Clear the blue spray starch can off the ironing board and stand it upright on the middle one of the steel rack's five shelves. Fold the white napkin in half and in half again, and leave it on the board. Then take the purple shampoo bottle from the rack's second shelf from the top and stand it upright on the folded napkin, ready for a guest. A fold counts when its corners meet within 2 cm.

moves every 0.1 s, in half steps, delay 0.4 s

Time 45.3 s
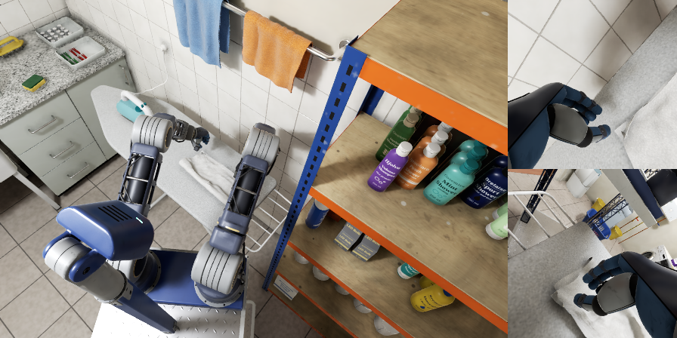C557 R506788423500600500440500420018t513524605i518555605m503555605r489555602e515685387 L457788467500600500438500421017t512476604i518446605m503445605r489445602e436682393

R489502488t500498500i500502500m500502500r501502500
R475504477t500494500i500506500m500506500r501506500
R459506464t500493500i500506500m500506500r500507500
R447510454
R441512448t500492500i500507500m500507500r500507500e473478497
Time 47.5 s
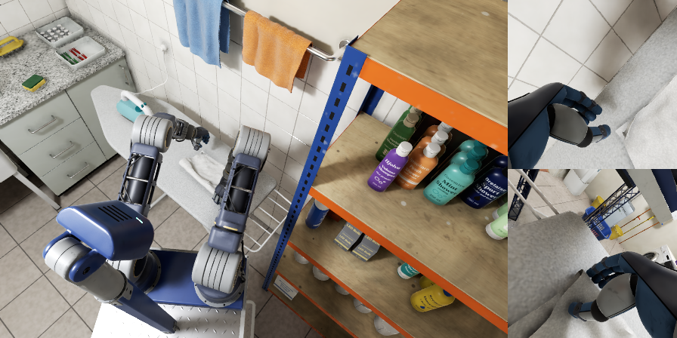C557 R485803405500600500440500420040t512513605i518566605m503566606r489566602e508686390 L457788467500600500438500421017t512476604i518446605m503445605r489445602e436682393

Rt500505500i500495500m500494500r500494500
Rt500505500i500495500m500494500r500494500
Rt500505500i500494500m500494500r500494500
Rt500505500i500494500m500494500r500494500
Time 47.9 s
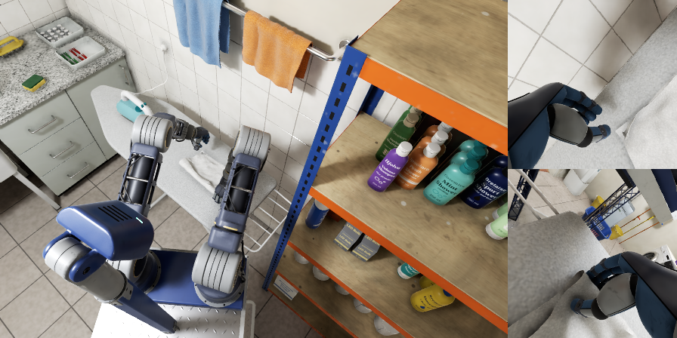C557 R485803405500600500440500420030t512518605i518560605m503559606r489560602e508686390 L457788467500600500438500421017t512476604i518446605m503445605r489445602e436682393

Rt500505500i500494500m500494500r500494500
Rt500506500i500494500m500494500r500494500
Rt500506500i500494500m500494500r500494500
Rt500506500i500494500m500494500r500494500
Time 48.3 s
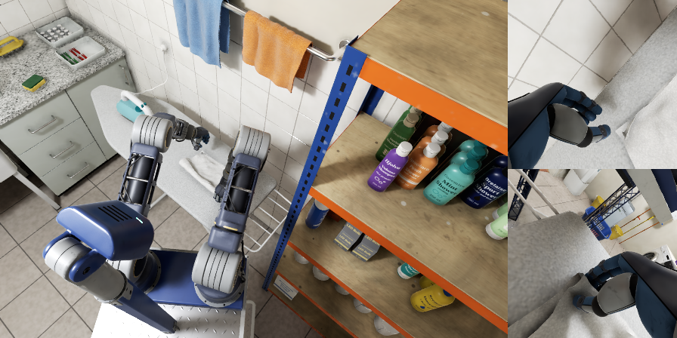C557 R485803405500600500440500420017t513523605i518554606m503552606r489553602e508686390 L457788467500600500438500421017t512476604i518446605m503445605r489445602e436682393

Rt500506499i500494499m500494499r500494499
Rt500506499i500493498m500494499r500494499
Rt500507499
Rt500505499i499499499m500498499
